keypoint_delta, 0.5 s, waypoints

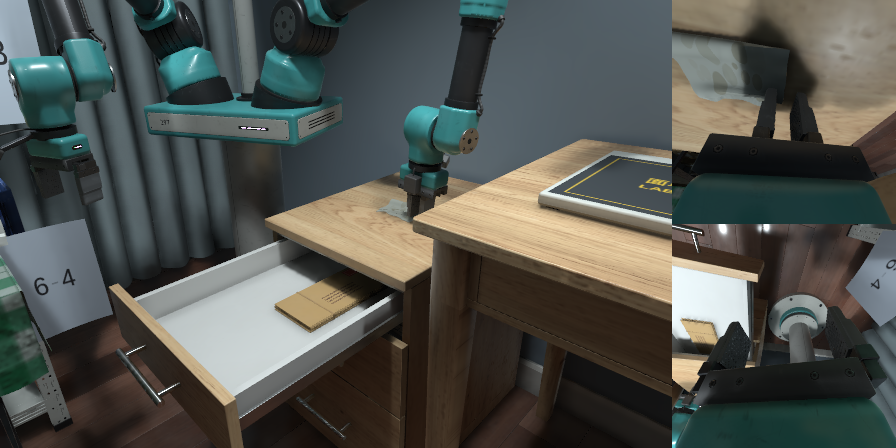R -485 260 775, 0 100 0, -91 0 42, 94. L 175 388 947, -5 100 4, 68 7 -73, 20. Camera 1011, -1 40 92, 100 3 0

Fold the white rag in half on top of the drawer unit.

R500500500 L494507499501499501501500501
